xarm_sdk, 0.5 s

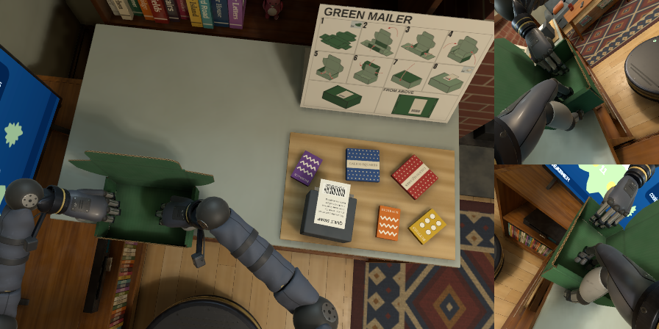R 506 53 180, 0 -5 -100, 3 100 -5, 63, tips 15 11 124, 21 87 125, 4 91 124, -12 82 122, -27 82 111. L 498 258 194, 0 0 -100, -3 100 0, 4, tips 16 -42 122, 21 -60 125, 5 -61 124, -12 -63 121, -27 -63 109. Base. Camera 431 -127 1214, 24 3 -97, 11 -99 0
right.set_servo_cartesian([506.3, 53.0, 179.8, -177.2, 0.1, 178.1])
right.set_gripper_position(556)
right.move_thumb(15.1, 11.2, 124.4)
right.move_index(20.7, 87.3, 125.0)
right.move_middle(4.1, 90.8, 124.4)
right.move_ring(-12.2, 82.4, 121.7)
right.move_little(-26.5, 81.8, 111.2)
left.set_servo_cartesian([498.4, 258.0, 193.8, -179.9, 0.0, -178.2])
left.set_gripper_position(35)
left.move_thumb(16.4, -41.6, 122.0)
left.move_index(21.4, -60.0, 124.6)
left.move_middle(4.6, -61.0, 124.4)
left.move_ring(-12.2, -62.8, 120.7)
left.move_little(-27.4, -62.5, 108.9)
base.move(0.0, 0.0, 0.0)

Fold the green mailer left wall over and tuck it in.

right.set_servo_cartesian([505.0, 47.6, 165.4, -174.3, -0.4, 178.1])
right.set_gripper_position(548)
right.move_thumb(15.1, 9.7, 124.4)
right.move_index(20.7, 85.2, 125.1)
right.move_middle(4.2, 87.0, 124.8)
right.move_ring(-12.2, 82.0, 121.7)
right.move_little(-27.5, 84.3, 109.2)
left.set_servo_cartesian([500.0, 258.8, 196.1, -179.9, -0.1, -178.1])
left.set_gripper_position(0)
left.move_thumb(19.4, -69.6, 107.2)
left.move_index(19.6, -40.8, 117.0)
left.move_middle(4.3, -50.9, 120.8)
left.move_ring(-12.1, -60.0, 120.6)
left.move_little(-27.6, -60.5, 108.9)
